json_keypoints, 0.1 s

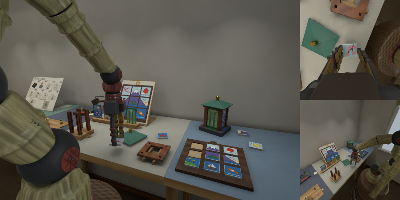R 335 -7 888, 1 0 -100, -99 -17 -1, 51. Base. Camera -219 -323 1210, 93 27 -24, 27 -96 -2
{"arm": {"points": [333.7, -6.6, 1007.7, 370.1, -0.8, 888.1, 300.1, -13.1, 887.3]}, "base": [0.0, 0.0, 0.000]}

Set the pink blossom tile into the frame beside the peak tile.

{"arm": {"points": [337.8, -23.9, 1027.4, 368.1, -14.6, 907.6, 309.7, -35.8, 907.3]}}
